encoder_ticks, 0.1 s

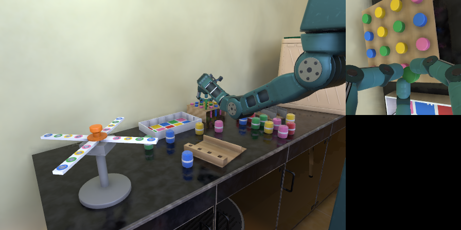R joints -1 53 59 -50 -48 -133, 793 -104 143, 52 -36 -78, -64 44 -63, 14, tips 0 -9 147, 16 9 151, -15 9 151. Torso joints 457. Base. Camera -291 598 475, 87 -39 -32, -42 -91 -4
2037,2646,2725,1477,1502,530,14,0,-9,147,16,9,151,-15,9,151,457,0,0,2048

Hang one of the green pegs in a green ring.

2037,2650,2730,1484,1495,519,0,0,-9,147,3,2,145,-2,1,144,457,0,0,2048
